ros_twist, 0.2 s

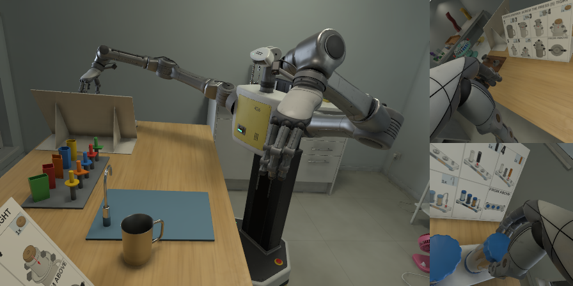R 655 -696 173, 0 0 -100, 91 41 0, 53, tips 13 15 134, 26 82 136, 7 85 136, -11 43 71. L 610 570 366, 0 0 -100, -91 -42 0, 104, tips 9 10 133, 25 -112 135, 6 -113 135, -11 -113 131. Base. Camera 1035 898 601, -57 -72 -39, -81 58 10

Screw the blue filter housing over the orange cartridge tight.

right_twist: {linear: {x: -0.002, y: 0.000, z: -0.001}, angular: {x: 0.00, y: 0.03, z: -1.47}}
right_gripper: {position: 0.035}
right_thumb: {thumb_x: 0.004, thumb_y: 0.073, thumb_z: -0.014}
right_index: {index_x: -0.008, index_y: -0.031, index_z: -0.005}
right_middle: {middle_x: 0.000, middle_y: -0.030, middle_z: -0.008}
right_ring: {ring_x: 0.000, ring_y: 0.000, ring_z: -0.016}
left_twist: {linear: {x: 0.000, y: 0.000, z: 0.000}, angular: {x: 0.00, y: 0.00, z: 0.00}}
left_gripper: {position: 0.104}
left_thumb: {thumb_x: 0.000, thumb_y: 0.000, thumb_z: 0.000}
left_index: {index_x: 0.000, index_y: 0.000, index_z: 0.000}
left_middle: {middle_x: 0.000, middle_y: 0.000, middle_z: 0.000}
left_ring: {ring_x: 0.000, ring_y: 0.000, ring_z: 0.000}
cmd_vel: {linear: {x: 0.000, y: 0.000}, angular: {z: 0.00}}
